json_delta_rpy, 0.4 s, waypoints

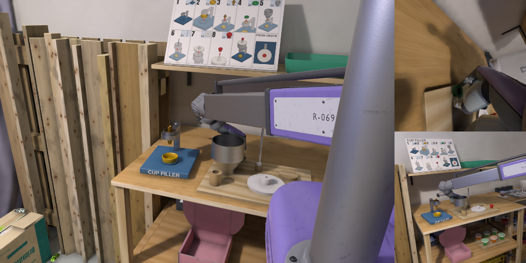R 727 283 825, -29 -18 -94, 52 -85 0, 8, tips 14 37 123, 16 84 123, 6 36 87, -8 31 78, -18 32 70. Camera -269 268 1300, 92 15 -36, 17 -99 3

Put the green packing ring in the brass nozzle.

{"arm": {"position": {"x": 8.7, "y": 12.7, "z": 31.9}, "rotation": {"roll": 0.1, "pitch": -0.3, "yaw": 2.5}, "grip": 0.00, "thumb": {"thumb_x": 1.1, "thumb_y": 3.6, "thumb_z": -1.9}, "index": {"index_x": 0.0, "index_y": -4.7, "index_z": 0.0}, "middle": {"middle_x": 0.0, "middle_y": -1.9, "middle_z": -4.1}, "ring": {"ring_x": 0.0, "ring_y": -1.0, "ring_z": -4.0}, "little": {"little_x": 1.0, "little_y": -1.0, "little_z": -3.0}}}
